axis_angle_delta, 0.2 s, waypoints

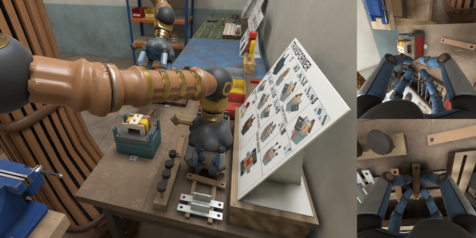R 720 -96 33, 0 0 -100, 72 70 0, 39, tips 0 -29 178, 29 0 179, 0 29 179, -29 0 179. L 448 103 185, 6 -70 -71, -75 43 -50, 35, tips 0 28 179, 28 0 178, 0 -28 179, -27 0 179. Base. Camera 788 -573 542, -27 77 -58, 95 32 0

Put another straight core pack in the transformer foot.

right position: 0.0 0.0 0.0; gripper: 3.0; thumb: 0.0 0.4 0.0; index: -0.5 0.0 0.0; middle: 0.0 -0.5 0.0; ring: 0.5 0.0 0.0
left position: 0.0 0.0 0.0; gripper: 3.5; thumb: 0.0 0.0 0.0; index: 0.0 0.0 0.0; middle: 0.0 -0.1 0.0; ring: 0.0 0.0 -0.1
base: 0.0 0.0 0.0
